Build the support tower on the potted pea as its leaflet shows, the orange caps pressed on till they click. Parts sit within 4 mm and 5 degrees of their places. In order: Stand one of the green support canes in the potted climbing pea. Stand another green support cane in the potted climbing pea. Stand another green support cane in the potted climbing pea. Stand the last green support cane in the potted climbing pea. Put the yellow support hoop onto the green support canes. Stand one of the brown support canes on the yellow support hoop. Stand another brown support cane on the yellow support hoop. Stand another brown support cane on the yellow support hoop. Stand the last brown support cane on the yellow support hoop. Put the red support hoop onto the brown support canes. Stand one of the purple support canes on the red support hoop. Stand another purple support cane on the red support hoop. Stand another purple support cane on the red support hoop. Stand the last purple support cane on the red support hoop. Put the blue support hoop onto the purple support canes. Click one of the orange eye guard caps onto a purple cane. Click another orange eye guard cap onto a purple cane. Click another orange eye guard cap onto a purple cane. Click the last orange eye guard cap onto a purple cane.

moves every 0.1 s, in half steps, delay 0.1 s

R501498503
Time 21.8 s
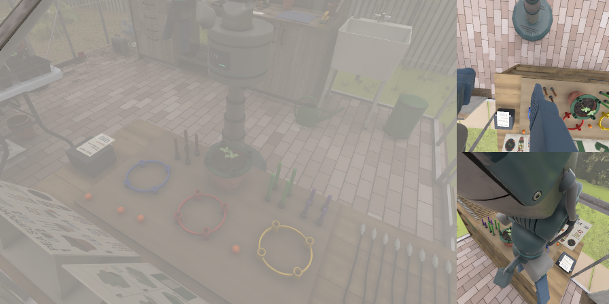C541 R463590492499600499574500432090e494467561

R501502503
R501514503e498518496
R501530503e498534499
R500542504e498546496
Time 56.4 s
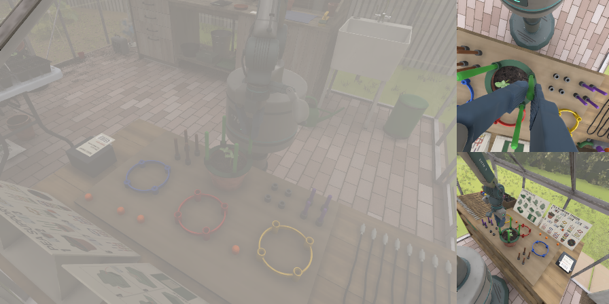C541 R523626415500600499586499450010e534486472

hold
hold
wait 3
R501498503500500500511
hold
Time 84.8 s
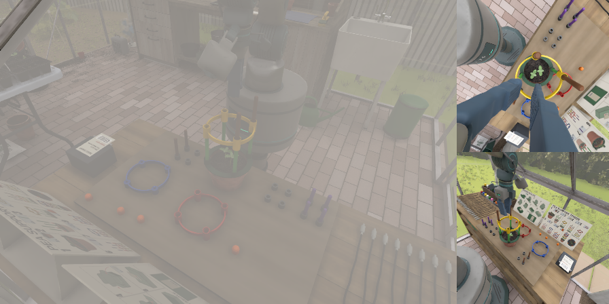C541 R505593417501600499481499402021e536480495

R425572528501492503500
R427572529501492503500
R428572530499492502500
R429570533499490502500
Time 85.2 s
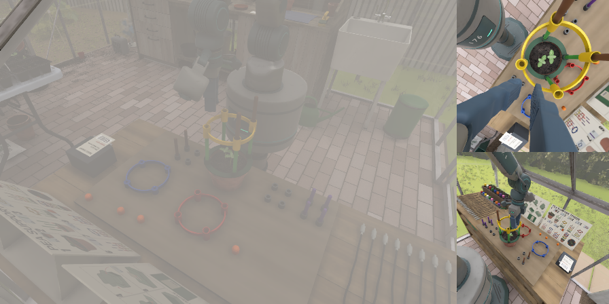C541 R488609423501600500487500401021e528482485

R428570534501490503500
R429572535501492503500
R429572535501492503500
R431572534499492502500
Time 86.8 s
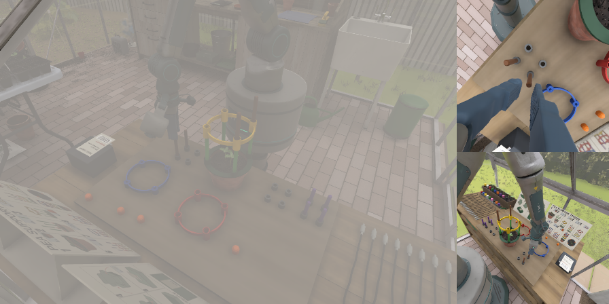C541 R456647436500600500499500400021e493500467

R497542501
R501544503
R504532505
R503518507
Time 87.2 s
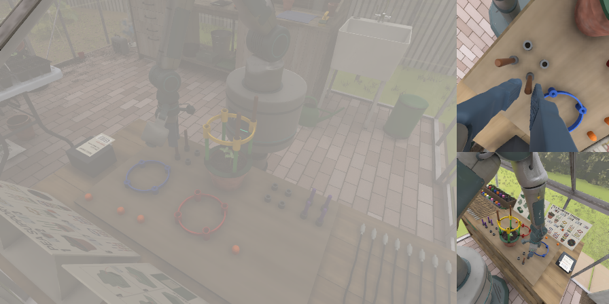C541 R455656436500600500499500400021e488505463

R502506504
hold
R502498501
R502498501500498500478
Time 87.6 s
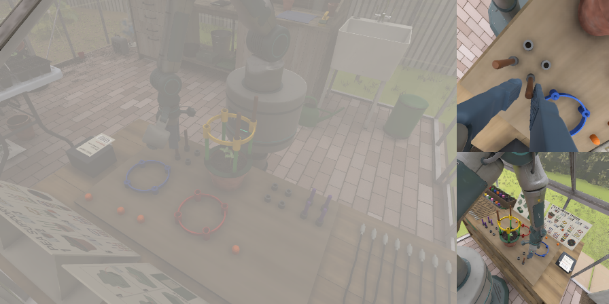C541 R455658437500600500499500400021e487507462

hold
hold
hold
hold
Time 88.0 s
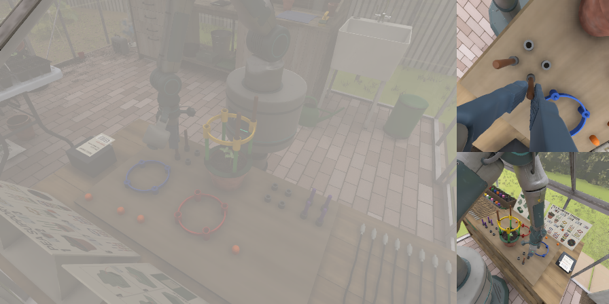C541 R455658437500600500500500400011e487507462

hold
R502494501
R502476501
R503454499
R510430492
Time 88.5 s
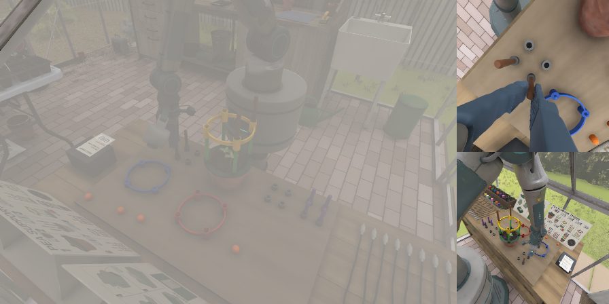C541 R455656437500600500500500400010e488506463

R518412483
R525406476
R530406469
R533408464
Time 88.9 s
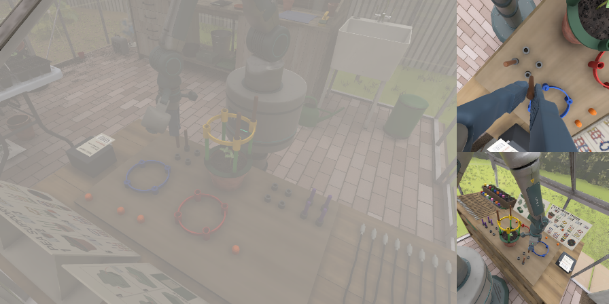C541 R459639434499600500500500400010e499496469

R536410463498500499500
R536410463
R536410463
R538414460498500499500
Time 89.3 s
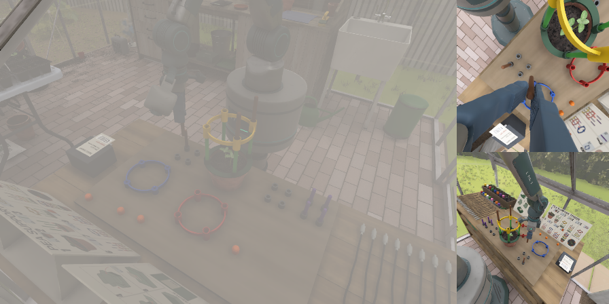C541 R466619426499600499500499400010e513488476

R540416457
R547422454
R550428452
R550440452
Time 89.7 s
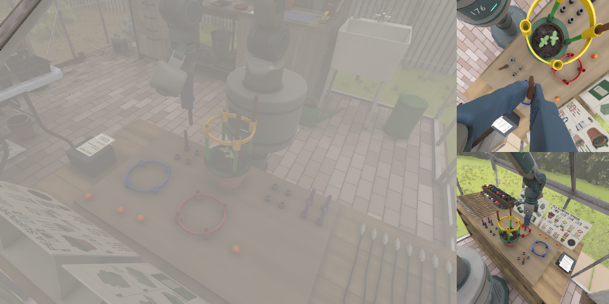C541 R475600416499600499500499400010e523484481

R547454457
R537476469
R523492484
R509504494
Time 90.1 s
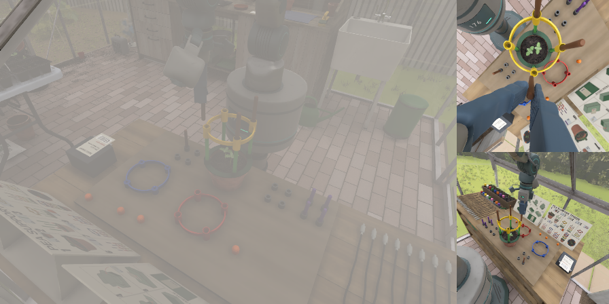C541 R485591407499600499500499400010e527483481

R503510499
hold
R501500503
hold
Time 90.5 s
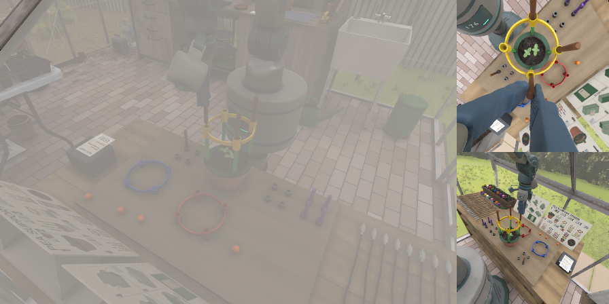C541 R486592406500600498500498400010e527484480

hold
hold
hold
R500498504
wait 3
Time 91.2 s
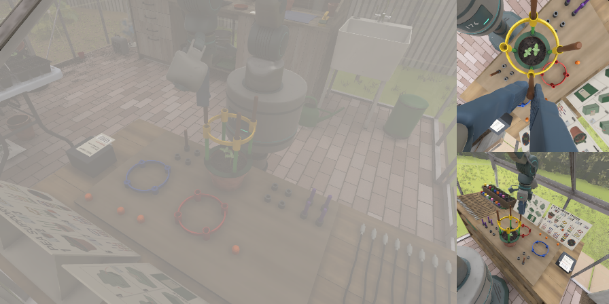C541 R486592406500600498500498400010e527484480

R502510504
R503520507502500501500
R504526505
R503524502
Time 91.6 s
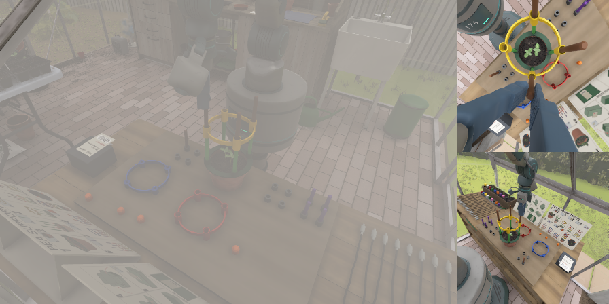C541 R486596406499600499500499400010e526484479

R501518503
R501512503
R501506503
hold
